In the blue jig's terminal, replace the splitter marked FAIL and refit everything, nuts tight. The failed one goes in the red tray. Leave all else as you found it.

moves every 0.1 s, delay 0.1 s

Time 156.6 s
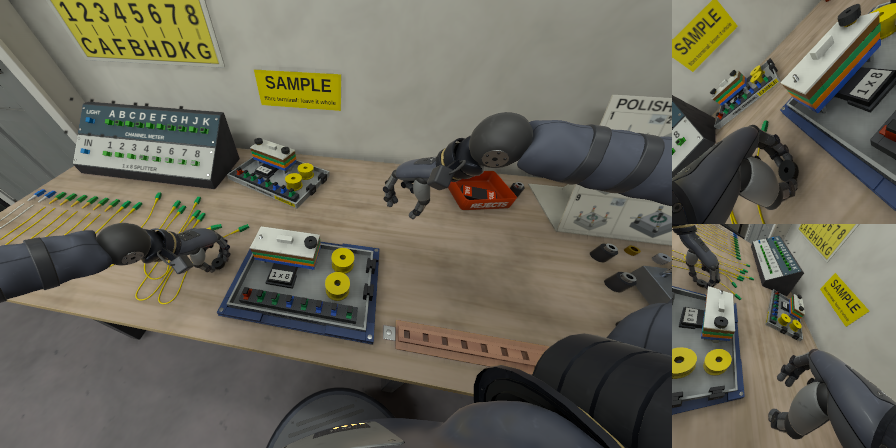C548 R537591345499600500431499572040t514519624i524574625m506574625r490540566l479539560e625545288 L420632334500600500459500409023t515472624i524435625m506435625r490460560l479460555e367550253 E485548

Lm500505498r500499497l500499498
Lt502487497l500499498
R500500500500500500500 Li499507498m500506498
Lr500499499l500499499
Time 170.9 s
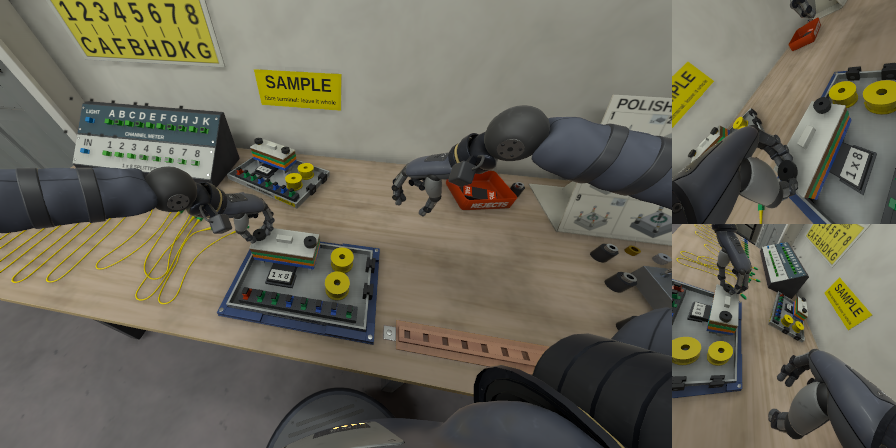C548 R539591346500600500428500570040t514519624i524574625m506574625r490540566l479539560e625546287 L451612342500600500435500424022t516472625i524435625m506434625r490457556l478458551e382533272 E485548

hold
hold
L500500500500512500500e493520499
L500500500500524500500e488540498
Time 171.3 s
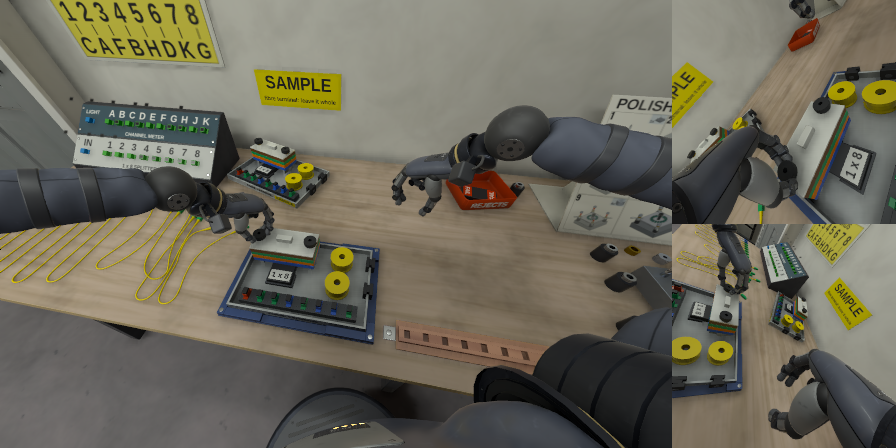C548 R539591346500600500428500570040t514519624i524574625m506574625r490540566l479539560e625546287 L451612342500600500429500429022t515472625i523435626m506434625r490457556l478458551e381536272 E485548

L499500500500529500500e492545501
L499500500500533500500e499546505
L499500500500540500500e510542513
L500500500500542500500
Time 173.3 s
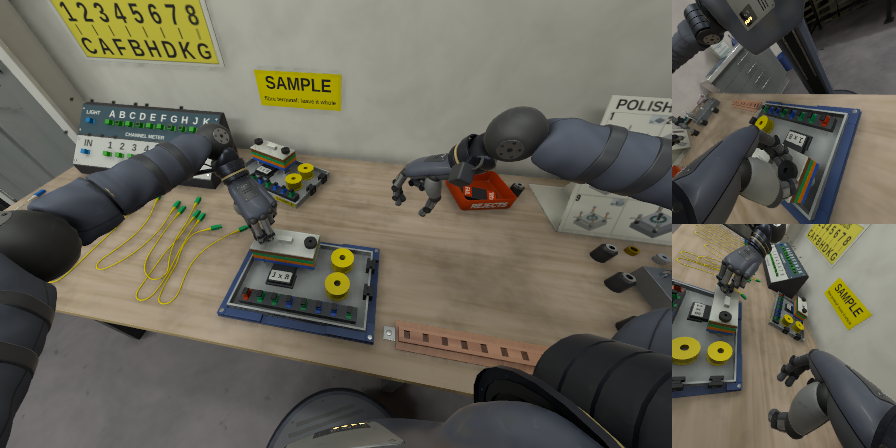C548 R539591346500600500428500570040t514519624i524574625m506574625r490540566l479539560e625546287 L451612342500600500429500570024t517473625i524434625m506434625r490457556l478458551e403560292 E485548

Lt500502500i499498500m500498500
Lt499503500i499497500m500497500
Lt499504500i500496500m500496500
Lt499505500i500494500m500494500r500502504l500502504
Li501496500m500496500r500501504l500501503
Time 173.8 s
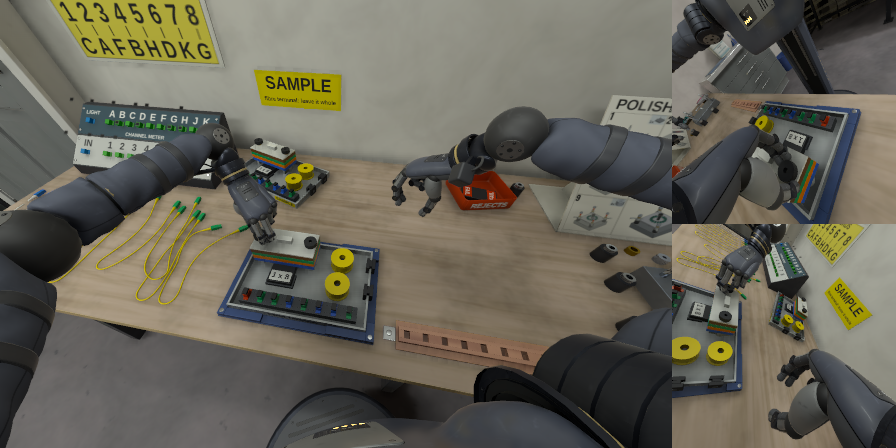C548 R539591346500600500428500570040t514519624i524574625m506574625r490540566l479539560e625546287 L451612342500600500429500570033t516477625i523429626m506429625r490457557l478459552e403560292 E485548

Lr500502507l501502506
Lt499500500l501500503
Lr499500504l500500503
Lr500500502l500500502
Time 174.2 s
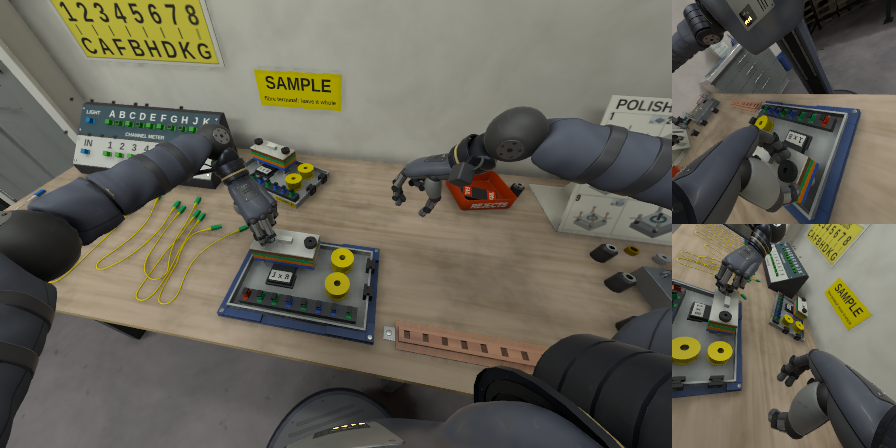C548 R539591346500600500428500570040t514519624i524574625m506574625r490540566l479539560e625546287 L451612342500600500429500570037t515479625i524427626m506427625r490459564l478460557e403560292 E485548

Lr500500502
hold
L500499499500496500500r500501501l501500501
L499500499500477500500e479498488
L499500500500457500500r500500501
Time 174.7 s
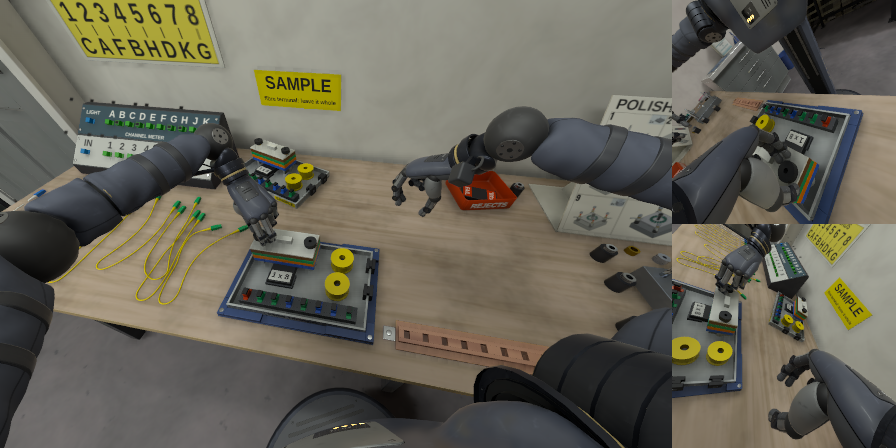C548 R539591346500600500428500570040t514519624i524574625m506574625r490540566l479539560e625546287 L450612342499600500420499559037t515479625i524427626m506427625r490460566l479460559e399560290 E485548

L499499500500448499500e457498468
L499500499500446499500
L500499499500448499500e467489470
L501499500501452499500e474479475
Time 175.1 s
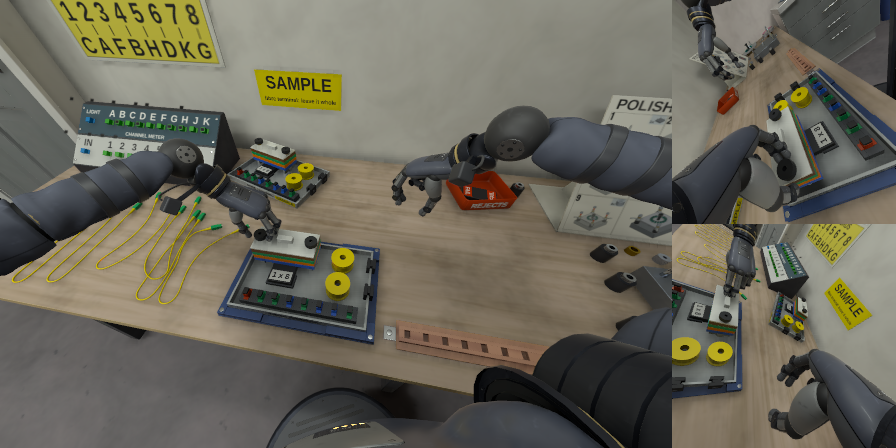C548 R539591346500600500428500570040t514519624i524574625m506574625r490540566l479539560e625546287 L451612342500600499401499485036t515479625i524427626m506427625r490460566l479460559e383557276 E485548

L501499500501457500500
L500500499500463500500
L500500499500466499500e496477493
L501499500500473499500
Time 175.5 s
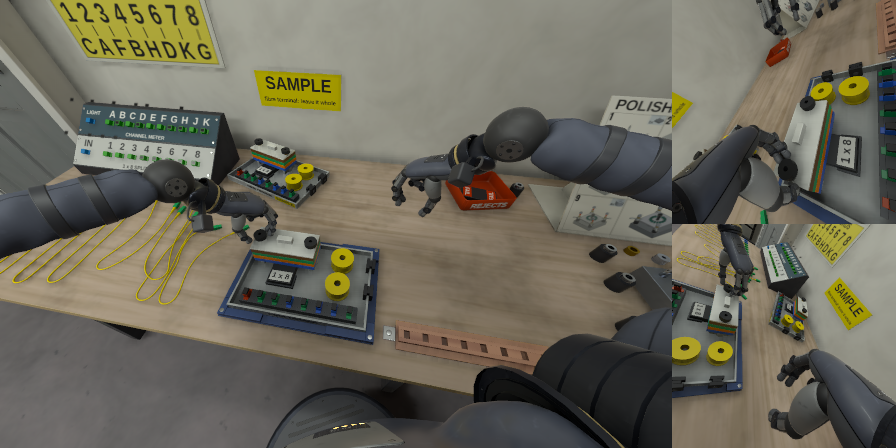C548 R539591346500600500428500570040t514519624i524574625m506574625r490540566l479539560e625546287 L450613342500600500426500433036t515479625i524427626m506427625r490460566l479460559e378548270 E485548

L501499500500486499500
L500500500500496500500
hold
L500500500
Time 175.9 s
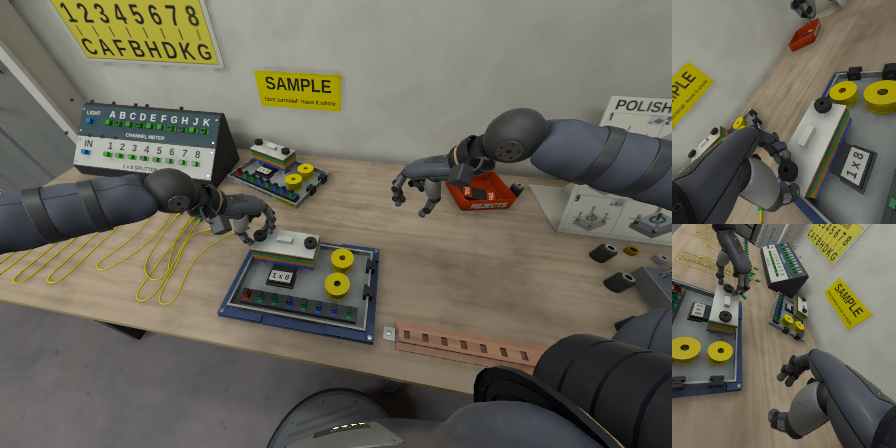C548 R539592346500600500428500570040t514519624i524574625m506574625r490540566l479539560e625546287 L451613342500600500435500424036t515479625i524427626m506427625r490460566l479460559e378545270 E485548

Lt500493500i500506500m500505500
hold
Lt500493500i500506500m500505500
Lt500494500i500506500m500505500
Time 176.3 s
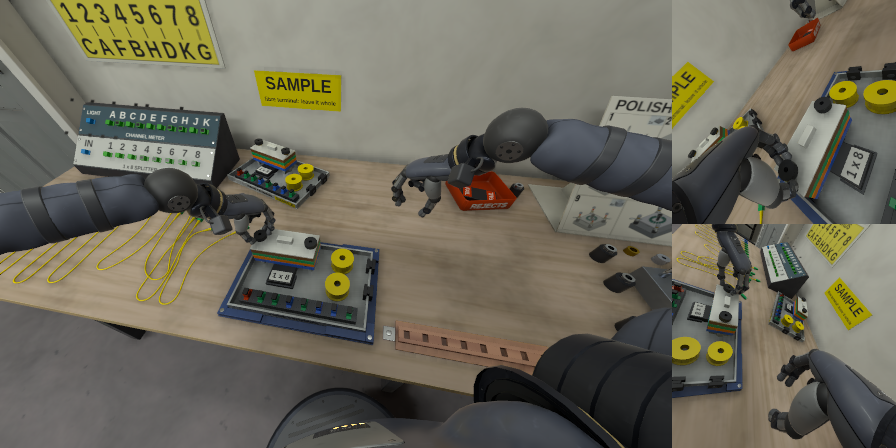C548 R539592346500600500428500570040t514519624i524574625m506574625r490540566l479539560e625546287 L451613342500600500435500424025t515473625i524433626m506432626r490460566l479460559e378545270 E485548

Lt500499499i500501500m500505500
Lt500496498i500503499m500501499
Lt500490497i499505498m500503498r500500499l500500499
Lt501486497i499507498m500504498r500500497l500500497
Lt501487497i499506499
Lr500500497
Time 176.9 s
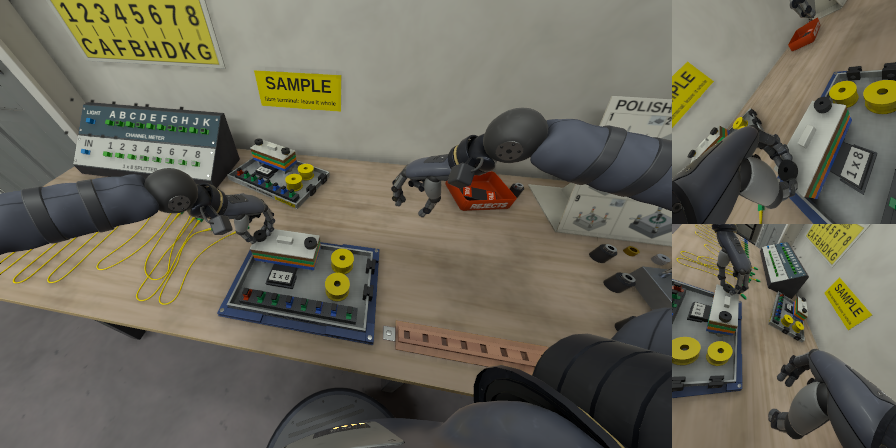C548 R539591346500600500428500570040t514519624i524574625m506574625r490540566l479539560e625546287 L451613342500600500435500424023t515471625i524434626m506434625r490460564l479460557e378545270 E485548

Lr500500497l501500498
Li499507498m500505498l501499498
Lr500500497l500499498
hold
Lr500500497l500500498
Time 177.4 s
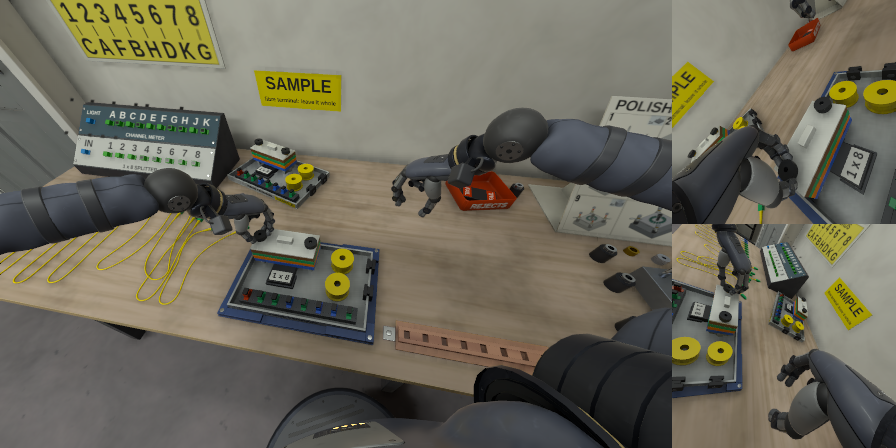C548 R539592346500600500428500570040t514519624i524574625m506574625r490540566l479539560e625546287 L451613342500600500435500424023t515471625i524434626m506434625r491460560l479459554e378545270 E485548

hold
L500500500500506500500r499499498l500499498
L500500500500519500500
L500500500500529500500e501528504
L500500500500535500500t499486497i499508498r500499499l500500499e504541506
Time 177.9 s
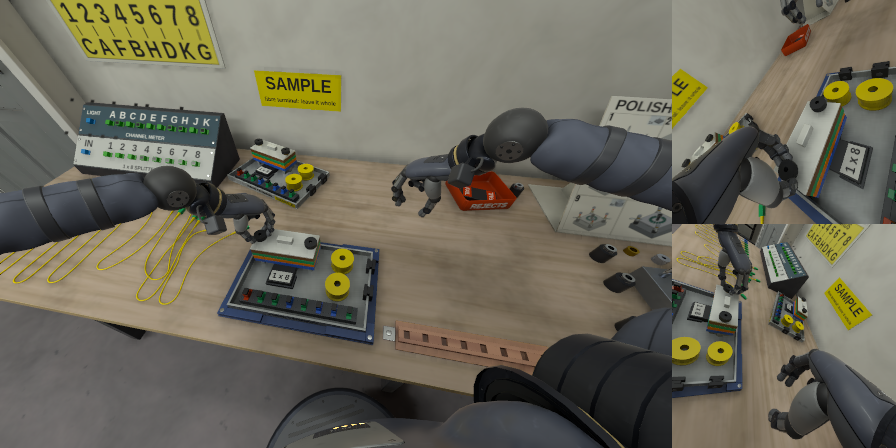C548 R539591346500600500428500570040t514519624i524574625m506574625r490540566l479539560e625546287 L450613342500600500422500437023t518472625i524434626m506435625r490459557l478458552e378551271 E485548

L500500500500542500500t497485496i499509498m500505499e513540514
L500500499500545500500t496484495r500499499
L501500499500531500500t495485495i499510497r500499499
Lm501505498
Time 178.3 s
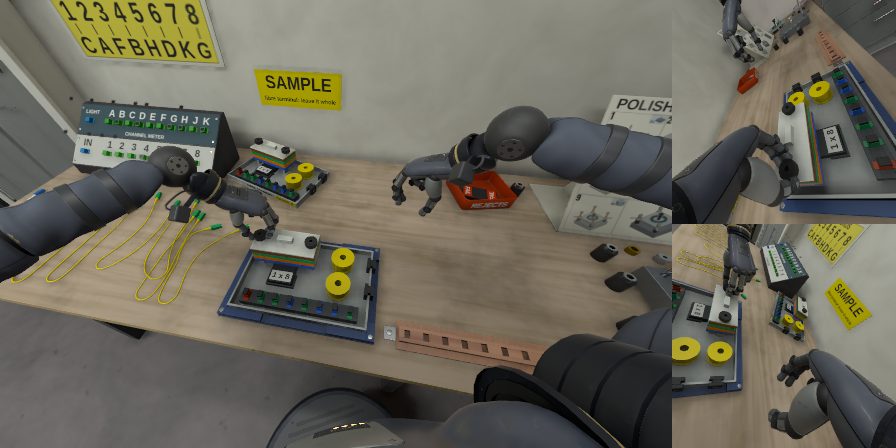C548 R539591346500600500428500570040t514519624i524574625m506574625r490540566l479539560e625546287 L451612342500600500400500491022t520471625i524433626m505435625r490458556l478459551e384562277 E485548

Lt493485495r500499499
L499500499501501500500
hold
hold
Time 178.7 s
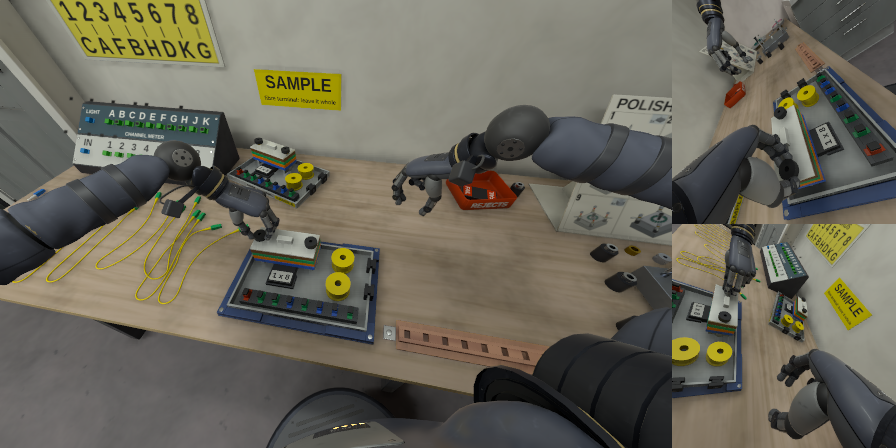C548 R539591346500600500428500570040t514519624i524574625m506574625r490540566l479539560e625546287 L451612342500600500400500496022t520471624i524433626m506435625r490457556l478459551e384562277 E485548

L500500499500501500500t494489497i499507498m500503499
Lt498496499i500502499m500501499
Lt500501500i500499500m500499500
Lt500502500i500498500m500498500
Lt499503500i500497500m500497500
L500500500500501500500t499504500i500496500m500496500
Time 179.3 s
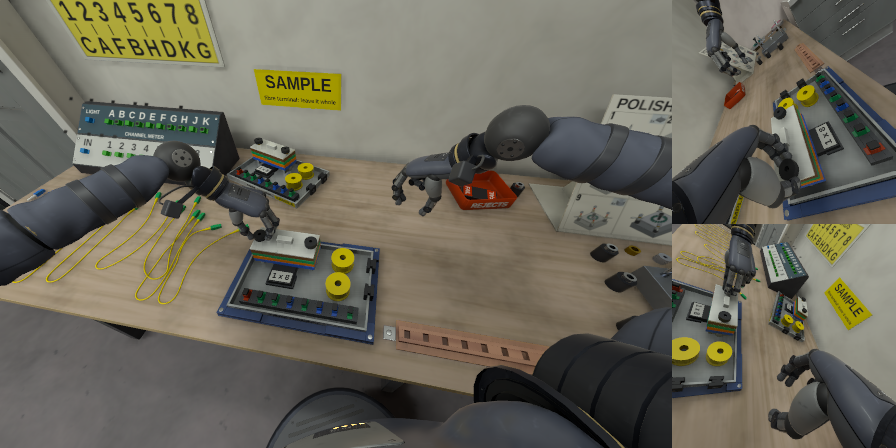C548 R539591346500600500428500570040t514519624i524574625m506574625r490540566l479539560e625546287 L451612342500600500400500497026t520473625i524431626m506433625r490457556l478459551e384562277 E485548

Lt497507500i500495500m501492500r500502504l500500503
Lt497506500m501494500r500501504l500501503
L500498500t496504500r500502507l501502506
L500491499l500501503
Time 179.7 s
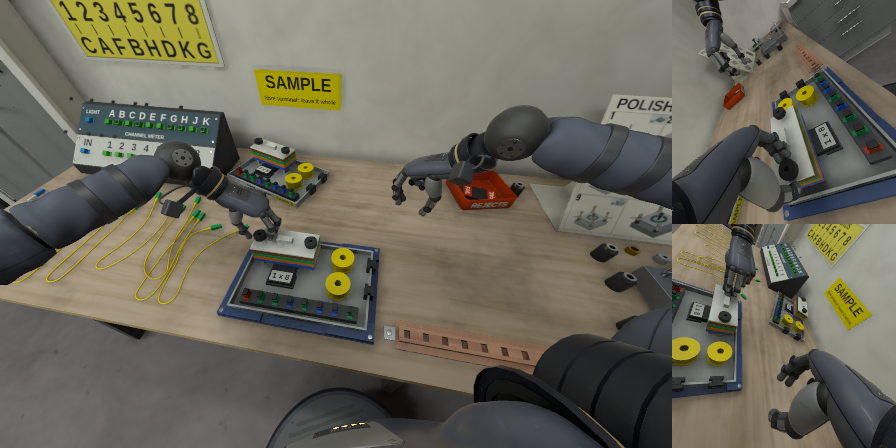C548 R539591346500600500428500570040t514519624i524574625m506574625r490540566l479539560e625546287 L451612342500600500400500497039t517480625i524426626m506426625r490459559l478459554e385562278 E485548

L499482499r500500504l500500503
L491478494500494500500t499500500r500500502l500500502
L482479488500487500500r500500502
L474483481500484500500r500500502e474487470
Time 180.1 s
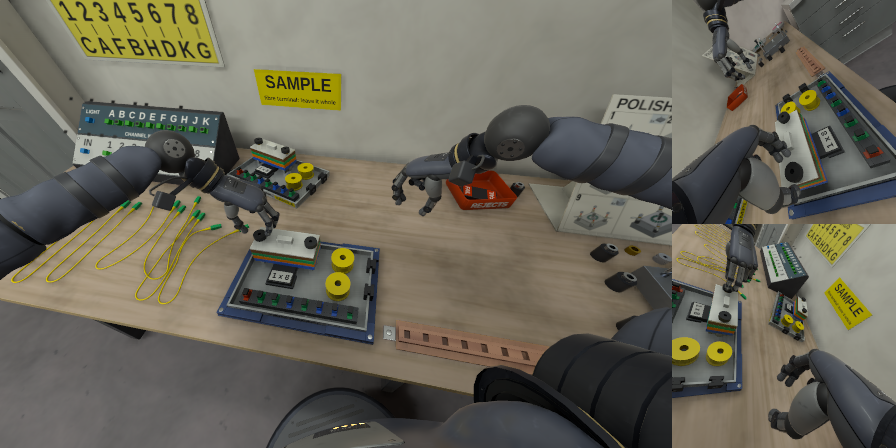C548 R539591346500600500428500570040t514519624i524574625m506574625r490540566l479539560e625546287 L448605340500600500400500491040t515481625i524426626m507426625r490459564l478460558e380559273 E485548

L469486477500482500500l501500501e472487463
L466489475500481500500r500500501
L464490475499481500500
L464490474499482500500l500501501
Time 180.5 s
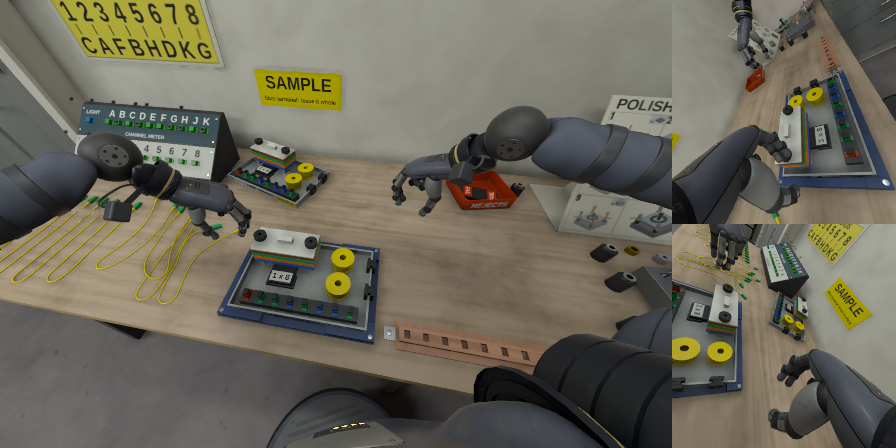C548 R539591346500600500428500570040t514519624i524574625m506574625r490540566l479539560e625546287 L435599330500600501407500464040t515481625i524426626m507426625r490459566l479460559e368555254 E485548

L464490474500482500500
L463490474500481500500
L463490474500481500500
L465491475500483500500
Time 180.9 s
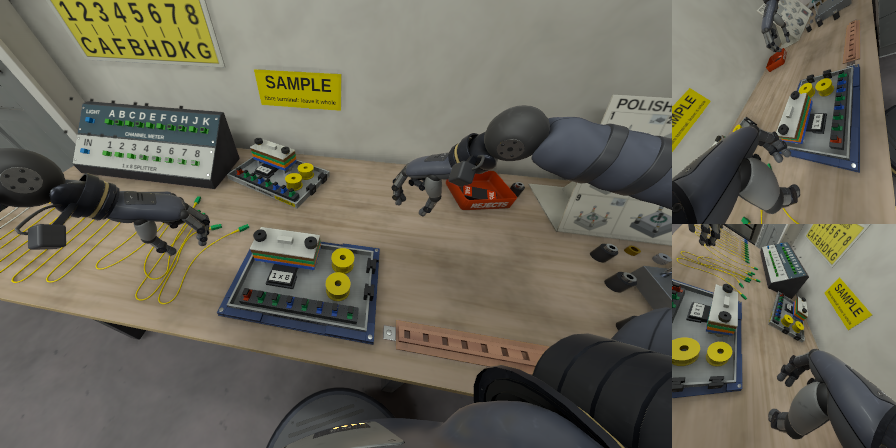C548 R539591346500600500428500570040t514519624i524574625m506574625r490540566l479539560e625546287 L419595318500600501421501439040t515480625i524426626m507426625r490460566l479461560e362553232 E485548

L468491476499484500500
L474493481499487500500
L482495487500489500500
L491498494500479500500
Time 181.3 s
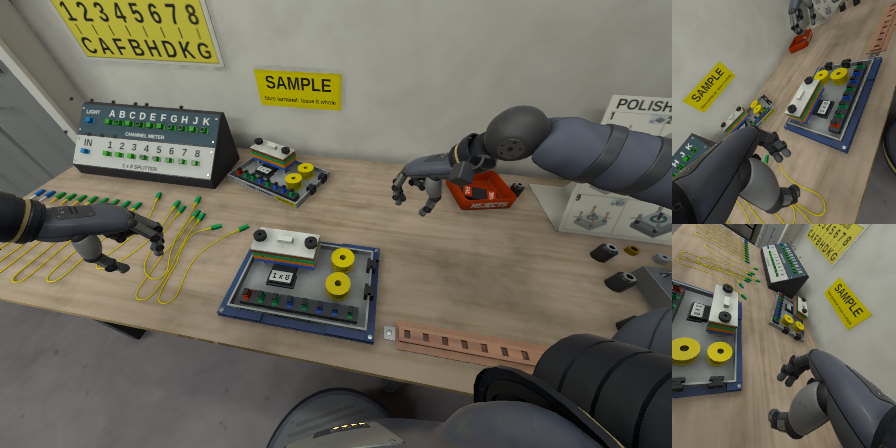C548 R539591346500600500428500570040t514519624i524574625m506574625r490540566l479539560e625546288 L406591309500600501436501423040t515481625i524426626m507426625r490460566l479461560e361553217 E485548

L497499499499465500500
L500499500500466500500
L501499500500482500500
L501500500500495500500
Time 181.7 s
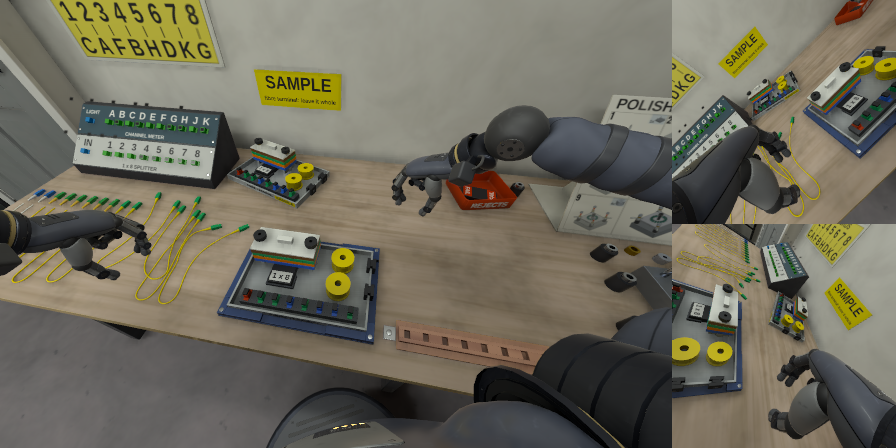C548 R539591346500600500428500570040t514519624i524574625m506574625r490540566l479539560e625546287 L404591308500600501474501404040t515481625i524426626m507426625r490460566l479461560e361553214 E485548

L500500501
hold
hold
hold
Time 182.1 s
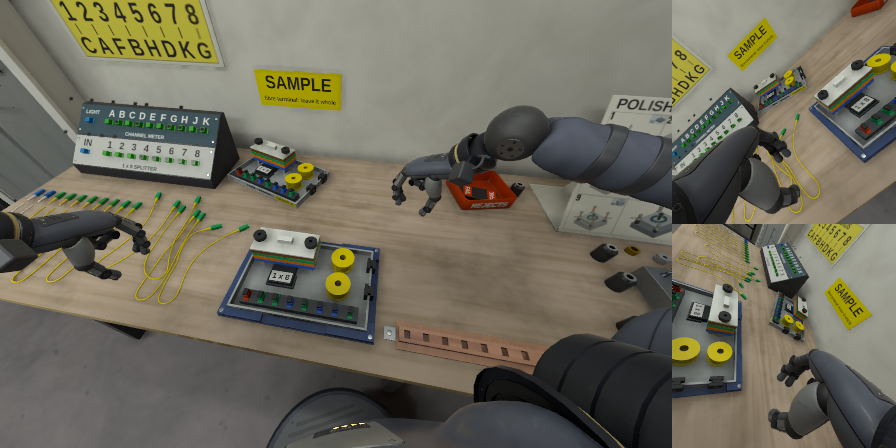C548 R539591346500600500428500570040t514519624i524574625m506574625r490540566l479539560e625546287 L404591308500600501475501403040t515481625i524426626m507426625r490460566l479461560e361553214 E485548

hold
hold
hold
hold
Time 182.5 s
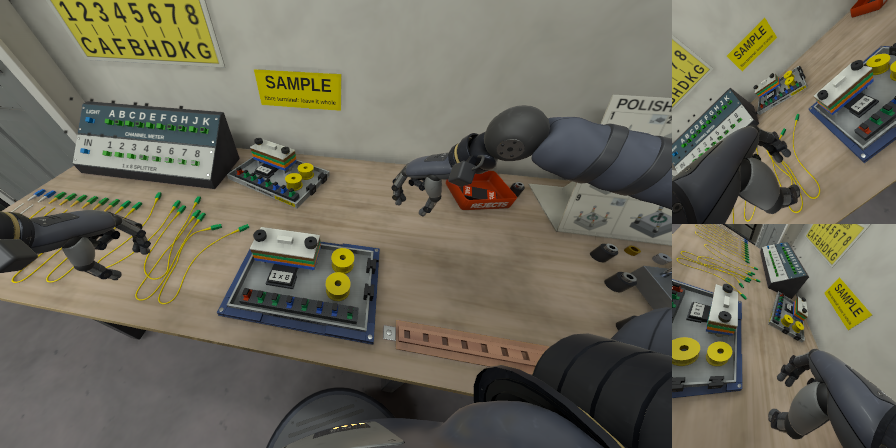C548 R539591346500600500428500570040t514519624i524574625m506574625r490540566l479539560e625546287 L404591308500600501475501403040t515481625i524426626m507426625r490460566l479461560e361553214 E485548

hold
hold
hold
hold
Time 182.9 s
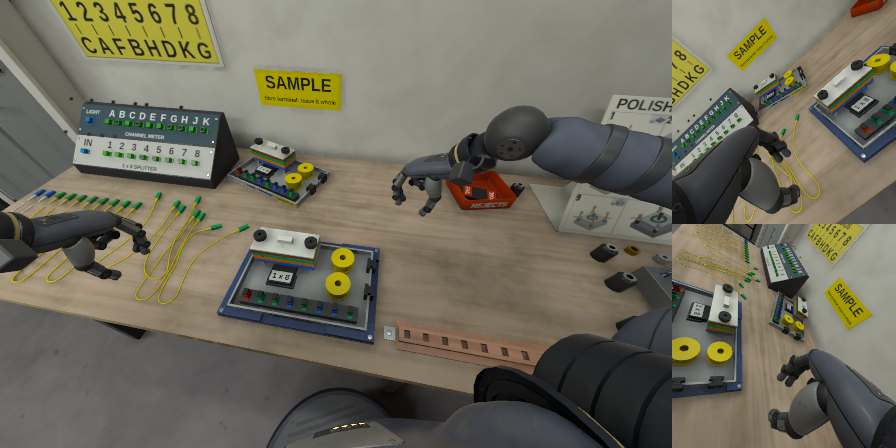C548 R539591346500600500428500570040t514519624i524574625m506574625r490540566l479539560e625546287 L404591308500600501475501403040t515481625i524426626m507426625r490460566l479461560e361553214 E485548

done
